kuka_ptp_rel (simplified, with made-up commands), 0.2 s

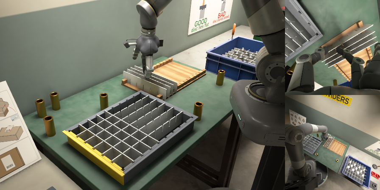R joints 15 23 -19 112 -6 50 23, 485 -272 977, 2 -6 -100, 27 -96 7, 24, tips 0 -25 175, 30 124 157, 0 22 178, -30 125 157. Torso joints 767. Base. Camera 433 822 1501, 5 -86 -51, -100 -7 2

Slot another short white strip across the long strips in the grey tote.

PTP_REL {A1 0.66, A2 1.80, A3 -1.97, A4 -2.37, A5 1.01, A6 1.67, A7 4.42}
GRIP(23.3)
